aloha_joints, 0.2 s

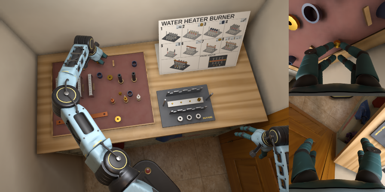R joints 78 18 -73 72 -106 99 141, 547 -77 134, 0 0 -100, 0 100 0, 112, tips 19 -66 131, 19 66 131, -19 66 131, -19 -66 131. L joints 55 91 -80 55 110 -59 -111, 344 729 44, 19 7 -98, -33 94 0, 12, tips 19 15 130, 19 -14 131, -19 -9 129, -19 10 129. Torso joints 716. Base. Camera 150 175 1077, 21 22 -95, 73 -68 0
[0.958, 1.590, -1.389, 0.960, 1.914, -1.032, -1.944, 0.11, 0.019, 0.015, 0.130, 0.019, -0.014, 0.131, -0.019, -0.009, 0.129, -0.019, 0.010, 0.129, 1.356, 0.311, -1.267, 1.250, -1.842, 1.727, 2.458, 1.00, 0.019, -0.066, 0.131, 0.019, 0.066, 0.131, -0.019, 0.066, 0.131, -0.019, -0.066, 0.131, 0.716, 0.000, 0.000, 0.000]

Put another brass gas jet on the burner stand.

[1.044, 1.695, -1.242, 1.108, 1.781, -1.225, -1.864, 0.00, 0.019, 0.011, 0.129, 0.019, -0.007, 0.129, -0.019, -0.008, 0.129, -0.019, 0.009, 0.129, 1.356, 0.311, -1.267, 1.250, -1.842, 1.727, 2.457, 1.00, 0.019, -0.066, 0.131, 0.019, 0.066, 0.131, -0.019, 0.066, 0.131, -0.019, -0.066, 0.131, 0.716, 0.000, 0.000, 0.000]
